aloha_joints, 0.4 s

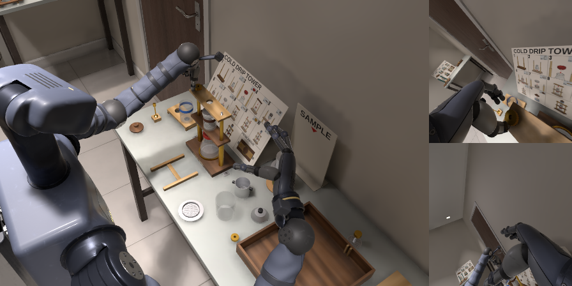R joints 28 31 -5 116 108 -50 28, 468 -99 571, -24 97 -5, 87 24 43, 96, tips 15 -12 123, 21 106 124, 4 106 125, -13 107 122, -28 104 102. L joints 45 33 -12 79 2 -101 55, 618 478 306, -1 0 -100, -46 -89 0, 41, tips 10 -15 125, 24 -72 125, 6 -72 125, -10 -41 66, -21 -39 59. Torso joints 829. Base. Camera 70 -591 1251, 35 59 -73, 86 -51 0
[0.780, 0.574, -0.207, 1.376, 0.040, -1.757, 0.954, 0.43, 0.010, -0.015, 0.125, 0.024, -0.072, 0.125, 0.006, -0.072, 0.125, -0.010, -0.041, 0.066, -0.021, -0.039, 0.059, 0.492, 0.541, -0.087, 2.032, 1.889, -0.881, 0.495, 1.00, 0.015, -0.012, 0.123, 0.021, 0.106, 0.124, 0.004, 0.106, 0.125, -0.013, 0.107, 0.122, -0.028, 0.104, 0.102, 0.829, 0.000, 0.000, 0.000]

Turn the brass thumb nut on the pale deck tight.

[0.859, 0.534, -0.239, 1.252, 0.012, -1.703, 0.951, 0.31, 0.014, -0.026, 0.123, 0.024, -0.072, 0.125, 0.006, -0.072, 0.125, -0.010, -0.041, 0.066, -0.021, -0.039, 0.059, 0.491, 0.542, -0.084, 2.030, 1.892, -0.883, 0.492, 1.00, 0.015, -0.012, 0.123, 0.021, 0.106, 0.124, 0.004, 0.106, 0.125, -0.013, 0.107, 0.122, -0.028, 0.104, 0.102, 0.829, 0.000, 0.000, 0.001]
